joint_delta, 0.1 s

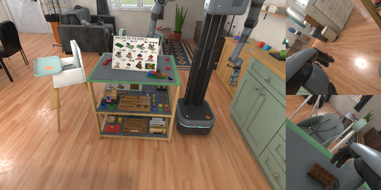R joints -19 79 -88 72 -77 21 -20, -174 -522 860, 1 1 -100, -100 0 -1, 60, tips 17 8 124, 27 84 124, 6 85 124, -13 40 66. L joints -28 23 -45 55 42 29 -40, 112 261 686, 20 14 -97, -85 52 -9, 96, tips 17 13 122, 29 -106 123, 6 -107 125, -18 -107 121. Torso joints 921. Base. Camera 1517 -606 1520, -81 -1 -59, -3 100 2

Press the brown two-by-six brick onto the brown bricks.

R501499499499499500504501t500499500i500501500m500500500r500500499 Li500500500m500500500 B500500500
